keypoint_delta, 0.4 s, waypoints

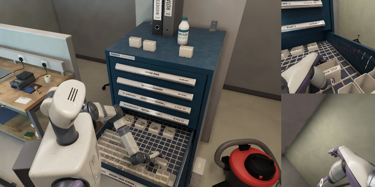R -59 276 119, 65 6 76, 74 -25 -62, 96, tips 15 -12 123, 21 106 124, 4 106 125, -13 107 122, -28 104 102. L 117 1223 822, 52 84 -12, -47 16 -87, 36, tips 15 -19 125, 21 -71 125, 3 -69 126, -12 -68 122, -28 -90 109. Base. Camera 1277, -1 60 80, 100 2 0

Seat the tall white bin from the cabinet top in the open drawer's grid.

R501500500 L500502500507497512493501487t500481496i500510498m500505499r500502500l500500500 B500500500
